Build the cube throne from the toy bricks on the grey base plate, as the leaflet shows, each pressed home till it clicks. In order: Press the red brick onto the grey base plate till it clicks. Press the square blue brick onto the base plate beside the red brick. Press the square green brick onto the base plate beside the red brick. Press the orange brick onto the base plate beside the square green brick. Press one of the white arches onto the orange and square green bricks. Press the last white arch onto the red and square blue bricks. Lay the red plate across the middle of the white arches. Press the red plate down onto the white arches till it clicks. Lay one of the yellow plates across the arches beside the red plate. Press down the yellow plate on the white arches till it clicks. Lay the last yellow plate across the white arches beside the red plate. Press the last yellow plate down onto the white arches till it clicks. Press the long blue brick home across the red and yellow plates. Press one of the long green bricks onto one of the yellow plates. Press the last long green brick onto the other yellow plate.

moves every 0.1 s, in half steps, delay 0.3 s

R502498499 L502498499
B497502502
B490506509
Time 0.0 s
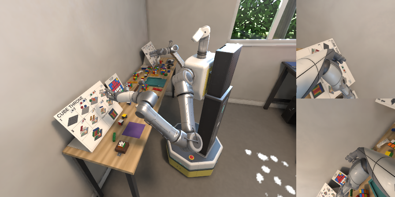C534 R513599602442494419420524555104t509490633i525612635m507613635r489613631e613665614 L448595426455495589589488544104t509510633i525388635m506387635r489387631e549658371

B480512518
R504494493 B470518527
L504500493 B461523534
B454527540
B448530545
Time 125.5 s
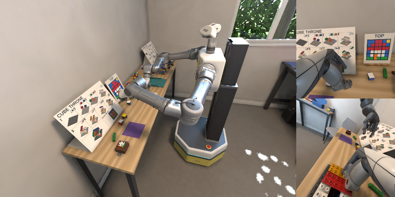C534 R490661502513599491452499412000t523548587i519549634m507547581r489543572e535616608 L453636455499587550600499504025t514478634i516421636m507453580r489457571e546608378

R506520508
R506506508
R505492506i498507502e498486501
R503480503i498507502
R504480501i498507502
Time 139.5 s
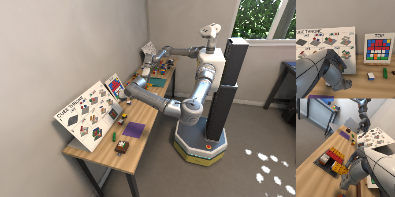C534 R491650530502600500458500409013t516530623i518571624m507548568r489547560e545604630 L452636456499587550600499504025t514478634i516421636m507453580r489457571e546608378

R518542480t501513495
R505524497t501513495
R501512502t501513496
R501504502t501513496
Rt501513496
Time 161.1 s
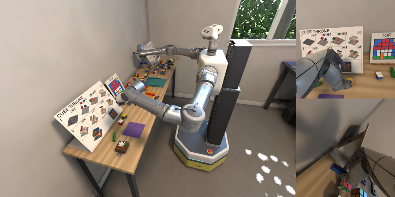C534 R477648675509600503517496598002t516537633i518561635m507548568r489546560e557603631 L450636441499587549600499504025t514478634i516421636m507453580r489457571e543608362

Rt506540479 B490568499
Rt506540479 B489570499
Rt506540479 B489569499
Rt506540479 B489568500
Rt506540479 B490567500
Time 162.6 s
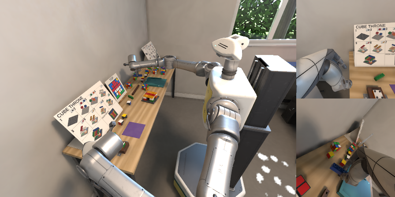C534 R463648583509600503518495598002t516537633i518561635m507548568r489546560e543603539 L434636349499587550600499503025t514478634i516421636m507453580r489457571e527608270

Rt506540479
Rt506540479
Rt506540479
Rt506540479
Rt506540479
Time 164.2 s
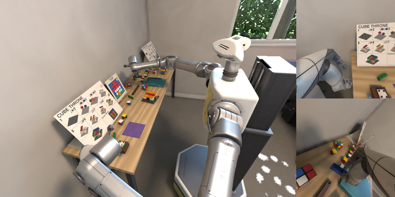C534 R464648575509600504509495599002t516537633i517561635m507548568r489546560e548604540 L434636346499587550600499503025t514478634i516421636m507453580r489457571e526608267

R526498433498462499500t506540479e539492524
R526498433498462499500t506540479
R526498433496462499500t506540479
R526498433496462499500t506540479
R526498433498462499500t506540479
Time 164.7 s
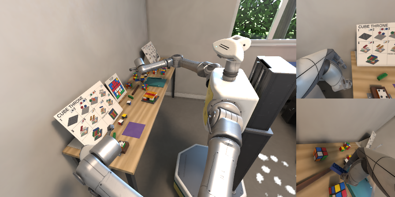C534 R471648558507599508476494597002t516537633i517561635m507548568r489546560e561604549 L434636346499587550600499503025t514478634i516421636m507453580r489457571e526608267

R527498431498462499500t506540479
R527498431498462499500t506540479
R528500433498462499500t506540479
R526500433498462499500t506540479
R526502433498460499500t506540479e515492506
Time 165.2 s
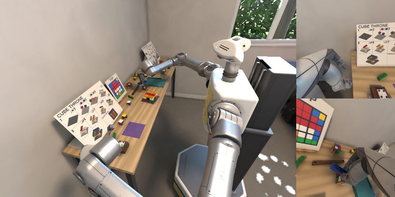C534 R477647539504599509444495583002t516537633i517561635m507548568r489546560e570603553 L434636346499587550600499503025t514478634i516421636m507453580r489457571e526608267

R525508435498462499500t506540479
R524520438498466499500t506540479i508462478
R519532449498472499500t506540479
R512532472498484499500t506540479
R507526492t506540479i508461477
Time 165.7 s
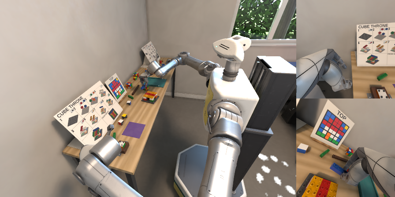C534 R483648521501599510419495558002t516537633i517561635m507548568r489546560e576602555 L434636346499587550600499503025t514478634i516421636m507453580r489457571e526608267

R502516499500498500500t506539479
Rt506539479
R502500501t506539479
Rt506539479
R501500502t506539479
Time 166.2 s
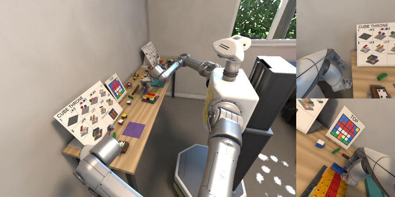C534 R486655514500600510412495547002t516537633i518562635m507548568r489546560e577606556 L434636346499587550600499503025t514478634i516421636m507453580r489457571e526608267

Rt506539480
Rt506539479
Rt506539479
Rt506539479
Rt506539479
Rt506539479
Rt506539479
R502498499t506539479
Rt506539479
Rt506539479
R502498501t506539479
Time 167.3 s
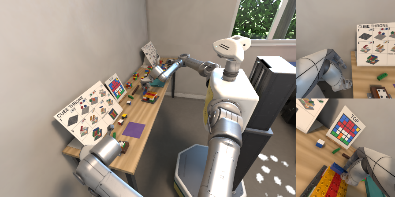C534 R486656514500600510412495547002t516537633i518562635m507548568r489546560e577606556 L434636346499587550600499503025t514478634i516421636m507453580r489457571e526608267

Rt506539479
Rt506539479
R502500499t506539479
R503504497t506539479
R503506497t506539479
R502506499t506539479i508461476
R501506502t506539479
R501506504t506539480
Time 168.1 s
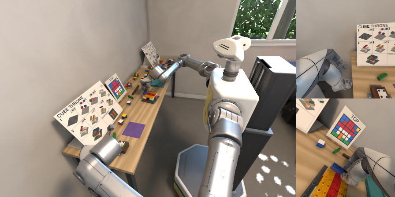C534 R486656514500600510412495547002t516537633i518562635m507548568r489546560e577607556 L434636346499587550600499503025t514478634i516421636m507453580r489457571e526608267

R501508502t506539480
R502512501t506539480
R504516501t506539479
R504522501t506539480
R502522501t506539480
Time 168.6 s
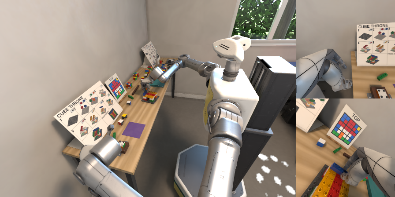C534 R485658514500600510412495547002t516537633i518562635m507548568r489546560e577608555 L434636346499587550600499503025t514478634i516421636m507453580r489457571e526608267

Rt506539480
R502510501t505539480
R504502501t505539480
R504500501t505539480
Rt505539480
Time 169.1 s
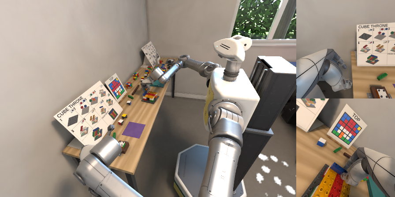C534 R485659514499599510412495547002t516537633i517562635m507548568r489546560e577609555 L434636346499587550600499503025t514478634i516421636m507453580r489457571e526608267

Rt505539480
Rt505539480i508460476
R502500501t504536483i507463479
Rt502517494i503482493
R502498501t500500499i499500500
Rt500500499i500501500
Rt500500499
R504488501i500500499
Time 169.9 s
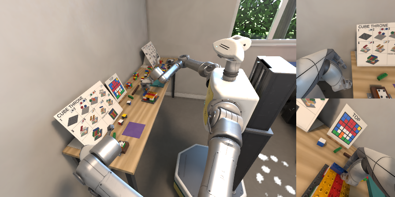C534 R485659514500600510412495547002t516537633i518562635m507548568r489546560e577609555 L434636346499587550600499503025t514478634i516421636m507453580r489457571e526608267

R502474501t500499500i500501499
R496454501500492500500t499495501i499506500m500500502r500499502
R485440502501482498500t499492501i499510500r500498505e499460502
R477446501502474499500t498490501i499512501m500499507r500497507e496460501
R470462502504466499500m500499504r500498507
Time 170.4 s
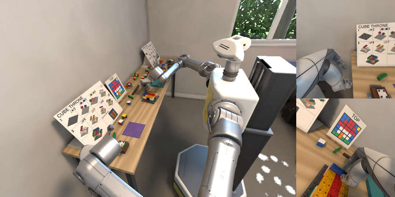C534 R486656514500600510412495547005t516535633i517564635m507548568r489546560e577607556 L434636346499587550600499503025t514478634i516421636m507453580r489457571e526608267

R468478503504464499500i500505500m500499507r500499505
R466486503504462499500m500500506r500500503
R466492501504462501500m500500505r500500502
R468494501506464502500
R470496502506464502500m500500501
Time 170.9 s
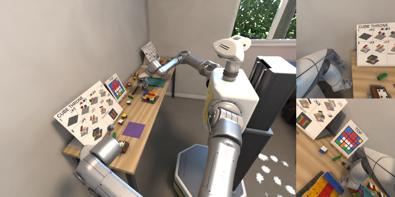C534 R479645514499599513403496523023t514524634i516578636m507547575r489543569e577599556 L434636346499587550600499503025t514478634i516421636m507453580r489457571e526608267

R468498503504462501500m500500501
R468500503503462503500
R468500503505464504500
R468498501505464504500
R468498501505462504500
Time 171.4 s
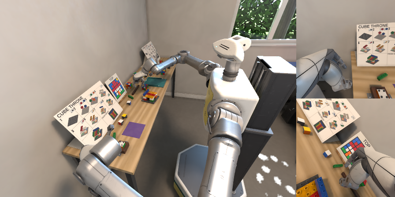C534 R469644515494598516401496488024t514523634i517579635m507547580r489543571e574598555 L434636346499587550600499503025t514478634i516421636m507453580r489457571e526608267

R470502502505462504500
R470504504503464503500
R468510503503464503500
R468514503505464504500
R472528504505466504500e470510487
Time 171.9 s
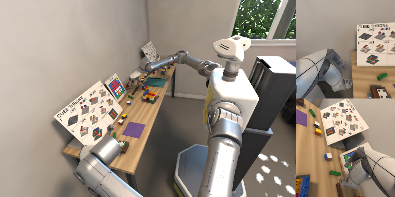C534 R460645515486597518411495455024t514523634i517579635m507547580r489543571e570598553 L434636346499587550600499503025t514478634i516421636m507453580r489457571e526608267

R476544505503470505500e470518487
R482548503501480502500
R493538502
R500520500
R504508501
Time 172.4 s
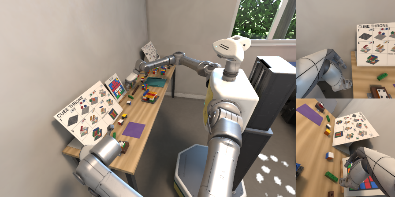C534 R451651516478596515430495429024t514523634i517579635m507547580r489543571e563600550 L434636346499587550600499503025t514478634i516421636m507453580r489457571e526608267

hold
hold
R501512502
R500526506499500502500t501504500i500497500
R500548508i500496500
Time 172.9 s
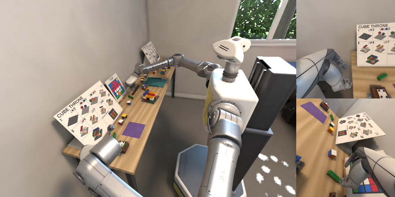C534 R449657516477596515432495427024t514523634i517579635m507547580r489543571e561603549 L434636346499587550600499503025t514478634i516421636m507453580r489457571e526608267

R498560508501502502500t501504500
R501554504t501503500i500496500
R502534501t500503500i499496500
R502516501t500503500i499496500
R502504501t501503500i500496500
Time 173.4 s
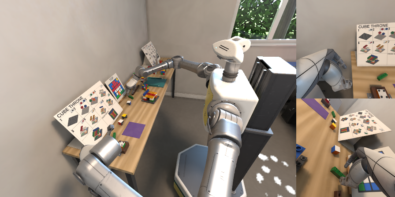C534 R449667517477596515432495427018t515527634i517576635m507547580r489543571e561608549 L434636346499587550600499503025t514478634i516421636m507453580r489457571e526608267

Rt500503500i500495500
Rt500503500i500495500
Rt500503500i500495500
Rt501503500i501495500
Rt501503500i501495500
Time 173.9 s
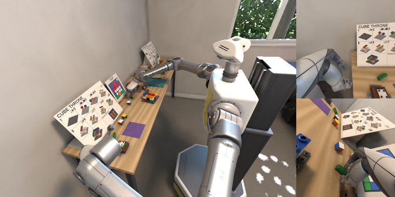C534 R449672517476596516432495427011t515531634i516570635m507547580r489543571e561611548 L434636346499587550600499503025t514478634i516421636m507453580r489457571e526608267

Rt501503500i501495500
Rt500506499i501493498
Rt502523492i504477490m500500497r500501498
Rt504537482i507464480r500500497
Rt506541478i507462476m500500496r500500497
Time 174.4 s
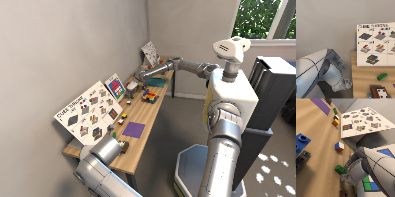C534 R449672517476596516432495427005t516535634i517564636m507547580r489543571e561611548 L434636346499587550600499503025t514478634i516421636m507453580r489457571e526608267

Rt505542478i506460475m500500497r500500497
Rt506541479i508460476m500500497r500500497
Rt505540479m500500497r500500497
Rt505541478m500500497r500501497
Rt506541478m500500497r500501497
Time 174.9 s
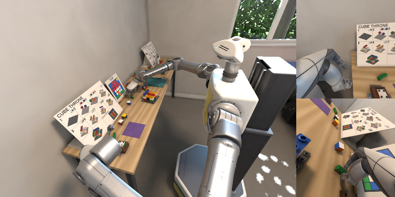C534 R449672518476596516432495427001t516537634i518562635m507547576r489543567e561611548 L434636346499587550600499503025t514478634i516421636m507453580r489457571e526608267

R502496501t506540479m500500497r500501497
R502486501t506540479m500500497
R502470501t506540479m500501497r500501498
R502442501t506540479
R504418501t506540479r500502499e501458502
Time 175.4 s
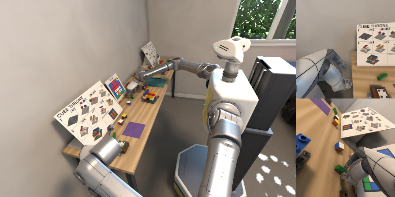C534 R449671517476596516432495427001t516537634i517562635m507547571r489545562e561611548 L434636346499587550600499503025t514478634i516421636m507453580r489457571e526608267

R516404501500498500500t506540478i509460475e506448508
R534406499500496500500t506540478e519452512
R563430500500492500500t506540479m500500499e546462522
R588450499498488499500t505540479
R606480500499486498500t505540479
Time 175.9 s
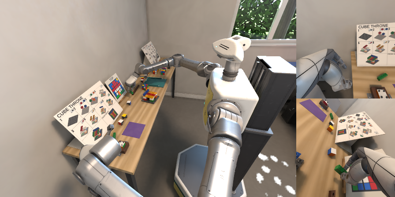C534 R450655518476596516432495427002t516537634i517562635m507548568r489547560e563602550 L434636346499587550600499503025t514478634i516421636m507453580r489457571e526608267

R608494500499484498500t505540479
R609502499499484498500t505540479
R611502499498486499500t505540479
R611506499498486499500t505540479e593468511
R607512498501486498500t505540479
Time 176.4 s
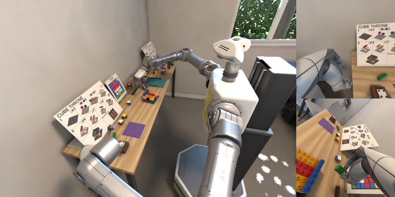C534 R472644517474596513440495420002t516538633i517562635m507548568r489547560e582594557 L434636346499587550600499503025t514478634i516421636m507453580r489457571e526608267

R588532499501488498500t505540479
R563552500499490498500t505540479
R534550499t505540479
R513534500t505540479
R504518499t505540479
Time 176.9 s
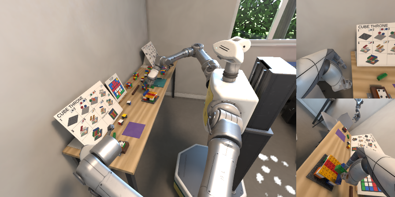C534 R499647516472595511450495414002t516538633i517562635m507548567r489547560e606587559 L434636346499587550600499503025t514478634i516421636m507453580r489457571e526609267

Rt505540479i509459475
R502500501t505540479
R502500501t505540479
Rt505540479
Rt505540479
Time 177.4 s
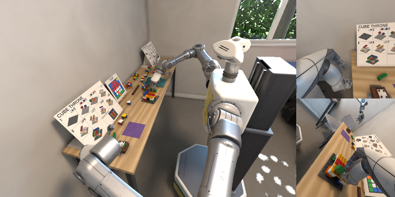C534 R503655516473596509452495412002t516538633i517562635m507548567r489547560e608589560 L434636346499587550600499503025t514478634i516421636m507453580r489457571e526609267

Rt505540479
Rt505540479
Rt505540479
Rt505540479
Rt505540479
R504502501t505540479
R506506502t505540479
R504506501t505540479
R502506501501500502500t505540479
R500506500t505540479
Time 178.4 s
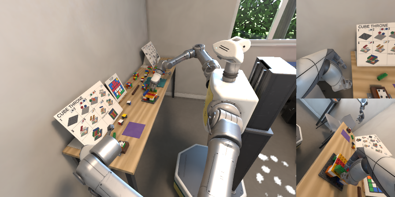C534 R503656516473596509452495412002t516538633i517562635m507548567r489547560e608589560 L434636346499587550600499503025t514478634i516421636m507453580r489457571e526609267

R501506498t505540479
R501508498t505540479
R502512499t505540479
R502516501t505540479
R502520501t505540479
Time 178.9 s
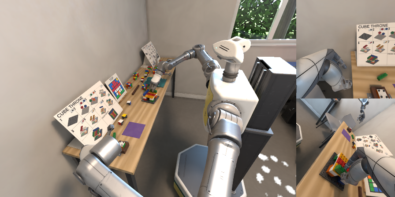C534 R503658516472596510452495412002t516538633i517562635m507548567r489547560e608590560 L434636346499587550600499503025t514478634i516421636m507453580r489457571e526609267

R502522501t505540479
R502520501t505540479
R502514501t505540479
R502508501t505540479
Rt505540479
Rt505540479
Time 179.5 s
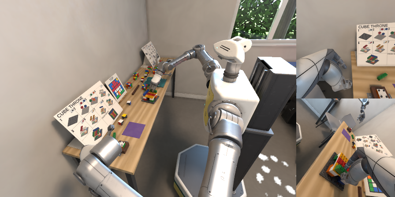C534 R503658516471595510452495412002t516537633i517562635m507548567r489547560e608590560 L434636346499587550600499503025t514478634i516421636m507453580r489457571e526609267

Rt505540479
Rt505540479
Rt505540479
Rt505540479
Rt505540479
Rt505540479
Rt505540479
Rt505540479
Rt505540479
R502508501t505540479
R502502501t505540479
R502496501t505540479e496492501
R502496499t505540479
R504496499502498501500t505540479
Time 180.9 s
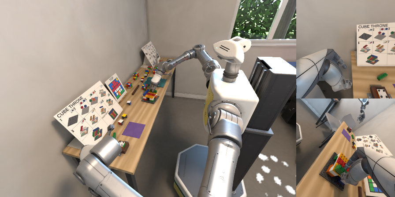C534 R503658516472596510452495412002t516538633i517562635m507548567r489547560e608590560 L434636346499587550600499503025t514478634i516421636m507453580r489457571e526609267

Rt505540479
R502498501t505540479
R500502500t505540479
R498506499t505540479
R501510498t505540479
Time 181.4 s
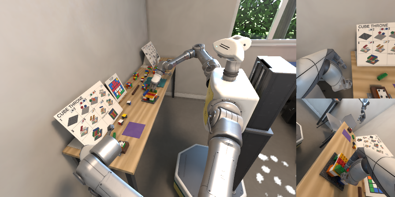C534 R503657516472596510453496412002t516538633i517562635m507548567r489547560e608588560 L434636346499587549600499503025t514478634i516421636m507453580r489457571e526608267

R502514499t505540479
R502520501t505540479
R502518501t505540479
R504516501t505540479
Rt506540479
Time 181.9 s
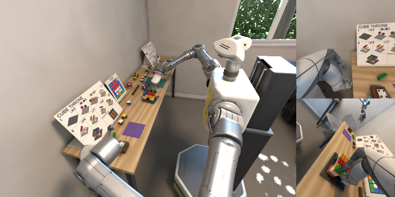C534 R503659516472595510453496412002t516537633i517562635m507548567r489547560e607589560 L434636346499587550600499503025t514478634i516421636m507453580r489457571e526608267

R502510501t506540479
R502504501t505540479
R502504501t505540479
Rt505540479
Rt505540479
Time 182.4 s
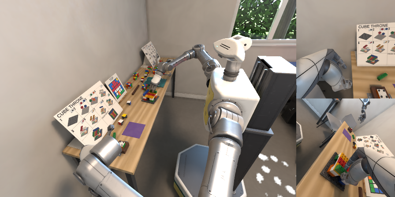C534 R503659516472595510453496412002t516537633i517562635m507548567r489547560e607590560 L434636346499587550600499503025t514478634i516421636m507453580r489457571e526608267

Rt505540479
R502504501t503531486i506468483
Rt501511497i502488496
R502502501t500499500i500501500
hold
R502498501i500501500
R502486501t500500499
R501470498t500498500i499502500
R493444488499504498500t499494500i499506500m500499503r500499503
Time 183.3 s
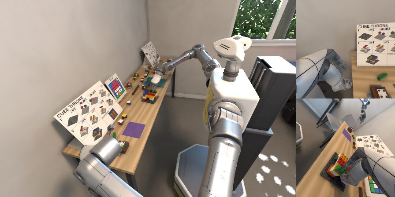C534 R503659516472596510453496412005t516535634i517564636m507548567r489547560e607590560 L434636346499587550600499503025t514478634i516421636m507453580r489457571e526608267

R481430472495508494500t499492500i499510499m500499505r500497507
R462444445493514488500t498491501i499511500m500497506r500497507
R445466424490520485500t499493500i500508500m500500507r500498506
R438486413489524482500r500500504e396526491
R437494409488526484500i500502500m500501505r500500503e392526483
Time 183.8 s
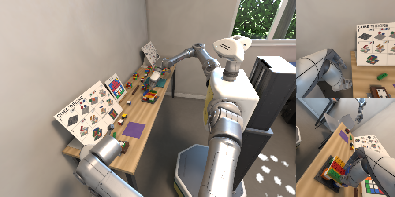C534 R501649513474596510450495413013t515529634i517570635m507547570r489545564e606587560 L434636346499587549600499503025t514478634i516421636m507453580r489457571e526608267

R439498409486526485500e393524475
R439498411486524485500
R439500411486524485500m500500501
R439500411483524487500
R439500411482526489500
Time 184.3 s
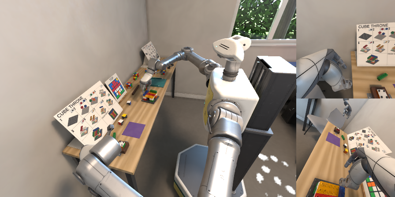C534 R485645490492600503432496427024t514523634i516579635m507547579r489544571e579593556 L434636346499587549600499503025t514478634i516421636m507453580r489457571e526608267

R438498413482526489500
R440500414482524491500
R440500412480524490500e425526443
R440500414479526492500e428520439
R440500414479526494500
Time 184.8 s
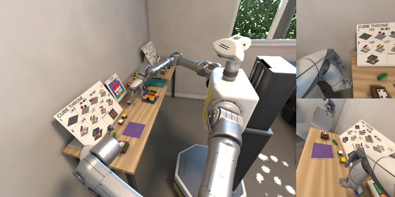C534 R468645466505599488417498444024t514523634i516579635m507547580r489544571e554599545 L434636346499587549600499503025t514478634i516421636m507453580r489457571e526608267

R440502414479526494500
R440500414479526494500
R442502414478526496500
R442504414478526498500
R446514415478524498500
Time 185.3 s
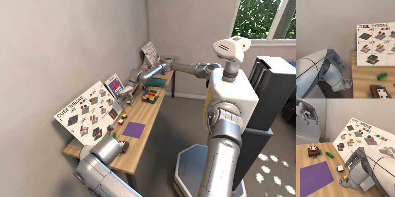C534 R452645441509595469406498465024t514523634i516579635m507547580r489544571e535605528 L434636346499587550600499503025t514478634i516421636m507453580r489457571e526608267

R451526419480522498500
R466548432485518500500e477552435
R482564449491512502500
R494560471
R500542487
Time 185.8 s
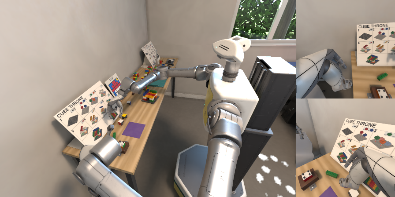C534 R436647417505587450401498487024t514523634i516579635m507547580r489544571e523615509 L434636346499587549600499503025t514478634i516421636m507453580r489457571e526608267

R503520497
hold
hold
hold
R503506490i500498500
